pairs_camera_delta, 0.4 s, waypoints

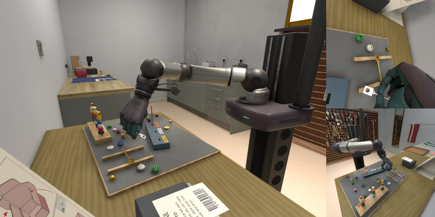R -97 93 610, -18 83 52, -31 45 -83, 0, tips 17 37 106, 20 51 108, 7 43 69, -10 41 61, -22 40 55. Base. Camera 334, -2 -96 -30

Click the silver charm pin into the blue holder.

position x=+30 y=-28 z=+49 rotation rx=+6.2 ry=-25.7 rz=+10.6 thumb thumb_x=+0 thumb_y=+2 thumb_z=-1 index index_x=+0 index_y=-3 index_z=-2 middle middle_x=+0 middle_y=+0 middle_z=+0 ring ring_x=+0 ring_y=+0 ring_z=+0 little little_x=+0 little_y=+0 little_z=+0 | base forward=+0 left=+0 turn_left=+0.0
